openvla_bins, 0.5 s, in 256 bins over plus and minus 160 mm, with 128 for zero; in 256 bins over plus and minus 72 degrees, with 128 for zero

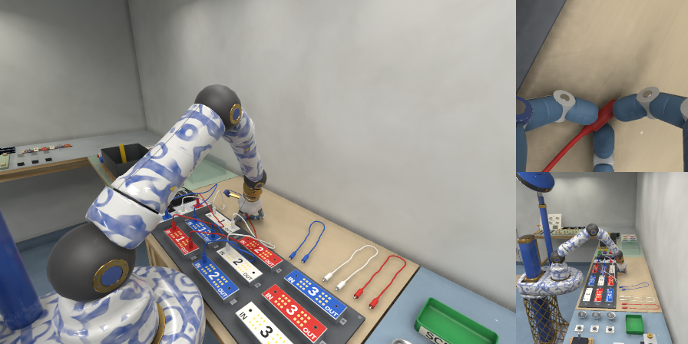R -43 179 983, -14 64 75, 73 -45 52, 15, tips 0 -12 131, 16 9 131, -12 9 131. Base. Camera 538, 1 -93 -37

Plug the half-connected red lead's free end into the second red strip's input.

128 128 129 128 128 128 0 128 130 127 125 127 127 131 126 126 128 128 128
